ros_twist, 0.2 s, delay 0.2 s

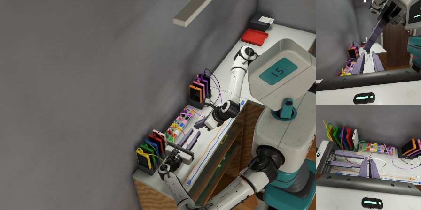R 430 82 212, 64 0 -77, -1 -100 0, 7. L 430 112 186, 0 -100 0, -100 0 0, 28. Base. Camera -141 1035 1544, 44 -53 -72, -83 -55 -11

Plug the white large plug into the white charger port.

right_twist: {linear: {x: 0.150, y: -0.045, z: -0.116}, angular: {x: 0.00, y: 0.00, z: 0.00}}
right_gripper: {position: 0.000}
left_twist: {linear: {x: -0.008, y: 0.135, z: 0.041}, angular: {x: 0.91, y: 0.21, z: 0.44}}
left_gripper: {position: 0.028}
cmd_vel: {linear: {x: 0.000, y: 0.000}, angular: {z: 0.00}}
